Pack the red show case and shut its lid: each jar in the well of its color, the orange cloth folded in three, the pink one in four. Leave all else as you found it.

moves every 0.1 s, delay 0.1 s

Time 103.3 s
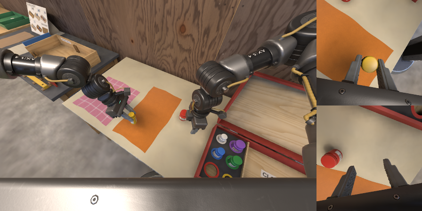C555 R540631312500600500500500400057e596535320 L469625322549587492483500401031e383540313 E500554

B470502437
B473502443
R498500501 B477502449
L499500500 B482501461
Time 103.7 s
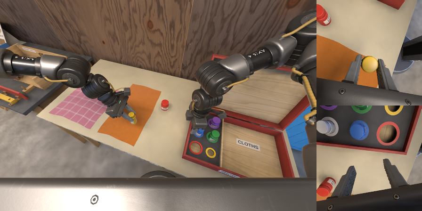C555 R540631312500600501500501400057e594535322 L469625322549587492483500401031e381540313 E500554

B486501471
L498500501 B490501480
R498500501 B496501489
L498500500
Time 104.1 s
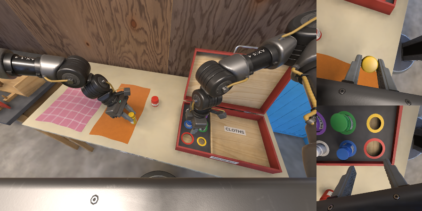C555 R540631312500600501500501400057e592535325 L469625322549587492483500401031e380540312 E500554

hold
hold
hold
L501499499
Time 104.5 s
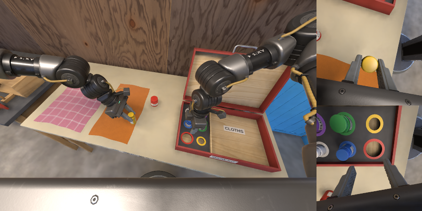C555 R540631312500600500500500400057e593535324 L469625322549587492483500401031e380540311 E500554

hold
hold
hold
R507499501 L507500499 B500500500
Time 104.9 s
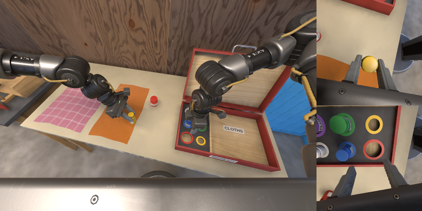C555 R540631312500600500500500400057e592535325 L469625322549587492483500401031e380540311 E500554

R516498503 L516500496
R531497506 L531500493
R543497509 L543499492500501500500
R552496511 L552499490e546500525
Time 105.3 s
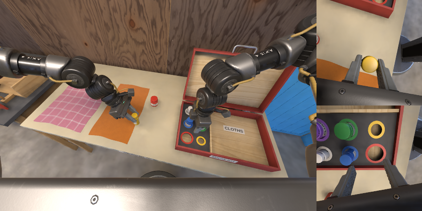C555 R549630314500600500500500400057e606534320 L477626320549587492483500401031e389541317 E500554

R555495511 L555500489500501500500e552499524
R554495511 L555500489
R553495511 L555501488
R551494511e539498464 L554499489500501499500
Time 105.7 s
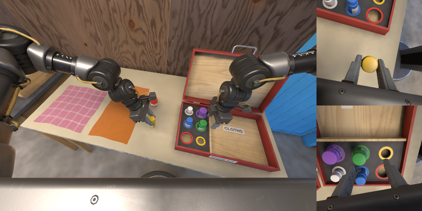C555 R570628319500600500500500400057e626535306 L499626316548587491481500402031e411542326 E500554

R549495510e533498466 L555500489
R540496508 L554500489500501500500
R530497506 L555500488e558500503
R517499504 L554500489500501500500e555501500
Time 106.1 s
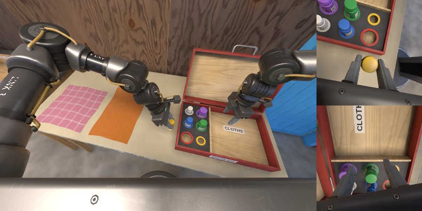C555 R588626323500600500500500400057e638534294 L522626311548587490480500402031e434543330 E500554

R507499502 L554500489e556502496
R501499501 L553500489500501499500e554504493
L551501489e549505491
L547504491e545506489
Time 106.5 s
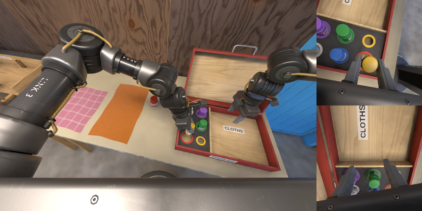C555 R592626323500600500500500400057e639534293 L545627307549587489479499402031e457545327 E500554

L539510492
L526518495
R499499500499500500500 L515525497500501500500
L506528499
